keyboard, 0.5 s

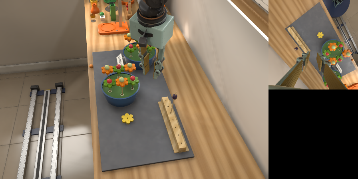R 71 602 701, 6 99 13, -85 -2 53, 34. Camera 1648, 1 71 70, 100 -1 0

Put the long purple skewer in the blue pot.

> d81 f14 s47 i2 e16 l2
